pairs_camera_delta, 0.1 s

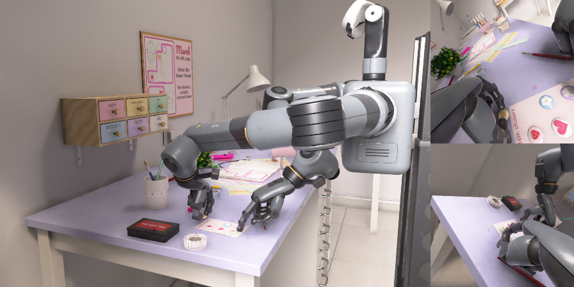R 125 215 914, -9 98 18, -100 -9 2, 0, tips 35 77 95, 30 110 121, 6 40 65, -13 38 59. L -36 202 986, 2 99 17, -29 17 -94, 5, tips 17 -30 107, 25 -60 109, 6 -44 69, -13 -41 61. Base. Camera 376, -2 -98 -17

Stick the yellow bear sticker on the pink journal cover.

R: position x=+0 y=+2 z=+1 rotation rx=+0.2 ry=+0.1 rz=-0.8 thumb thumb_x=+0 thumb_y=+0 thumb_z=+0 index index_x=+0 index_y=-3 index_z=+1 middle middle_x=+0 middle_y=+0 middle_z=+0 ring ring_x=+0 ring_y=+0 ring_z=+0 | L: position x=+0 y=-3 z=+0 rotation rx=+0.0 ry=+0.1 rz=-0.1 grip=-2 thumb thumb_x=+0 thumb_y=-1 thumb_z=-1 index index_x=+0 index_y=+1 index_z=-1 middle middle_x=+0 middle_y=+0 middle_z=-1 ring ring_x=+0 ring_y=+0 ring_z=+0 | base forward=+0 left=+0 turn_left=+0.0
